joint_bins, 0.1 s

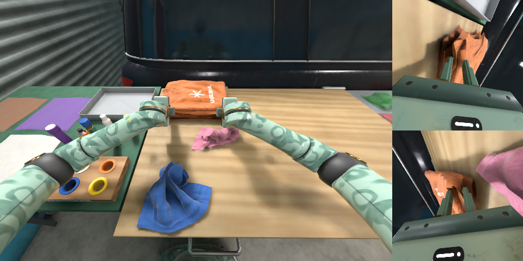R joints 66 28 -63 104 39 -93 1, 657 -125 864, 81 0 -58, -58 1 -81, 24. L joints 66 29 -62 104 39 -92 -1, 660 128 867, 81 0 -58, 58 -1 81, 24. Torso joints 220. Base. Head 0 49. Camera 197 0 1250, 66 0 -75, 0 -100 0

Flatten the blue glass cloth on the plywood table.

127 129 130 134 135 120 130 57 128 128 130 133 138 118 130 62 128 128 128 128 128 128
